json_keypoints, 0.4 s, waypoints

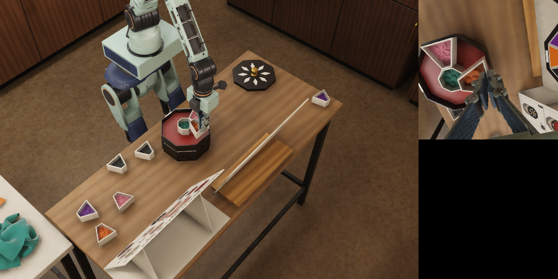R 458 -131 171, -1 0 -100, 100 0 -1, 2. Base. Camera 1196 -950 1479, -41 47 -78, 75 66 1
{"arm": {"points": [458.4, -130.9, 290.5, 446.6, -130.7, 170.6, 468.7, -130.7, 170.5]}, "base": [0.0, 0.0, 0.000]}

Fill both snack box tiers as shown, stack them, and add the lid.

{"arm": {"points": [458.4, -132.4, 268.7, 447.4, -132.0, 148.8, 467.4, -131.8, 148.6]}, "base": [-0.6, 0.3, 0.000]}
